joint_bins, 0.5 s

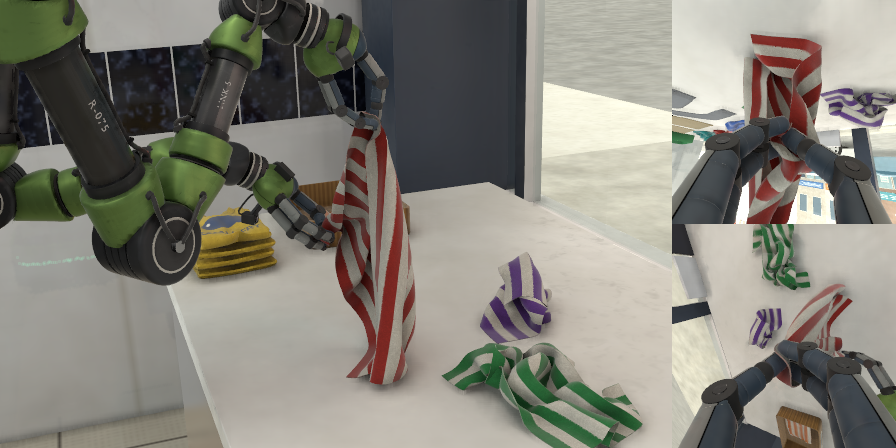R joints -34 15 132 -33 -86 -159, 535 -27 413, 44 0 -90, -90 6 -44, 0, tips 0 -5 146, 12 3 146, -12 5 147. L joints -17 -20 124 -24 -50 -93, 489 84 206, 53 -52 -67, 70 72 0, 0, tips 0 7 145, 12 -4 146, -12 -3 146. Torso joints 751. Base. Camera 97 -1167 644, 30 90 -30, 94 -33 -5

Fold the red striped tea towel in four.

128 128 128 128 128 128 0 128 128 128 128 128 128 128 128 128 128 128 128 128 128 128 163 128 163 130 128 95 129 128 94 129 128 128 128 128
